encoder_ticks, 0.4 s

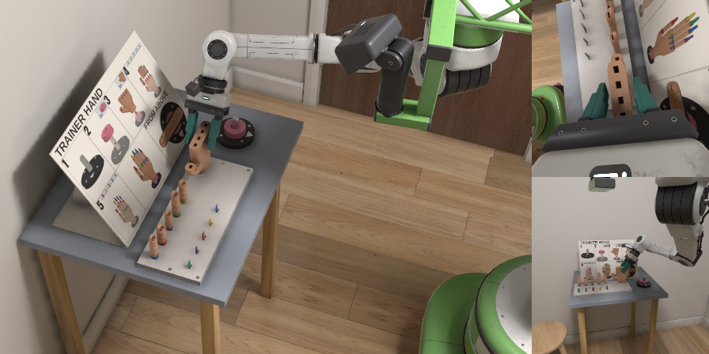R joints 59 53 -77 71 -93 80 -78, 856 -41 109, 7 58 -81, 99 -13 0, 45. Torso joints 458. Base. Camera 461 1322 1641, 11 -64 -76, -98 -20 3
2721,2657,1169,2855,989,2955,1159,45,458,0,0,2048

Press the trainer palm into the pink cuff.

2721,2657,1169,2855,989,2955,1159,20,458,0,0,2048
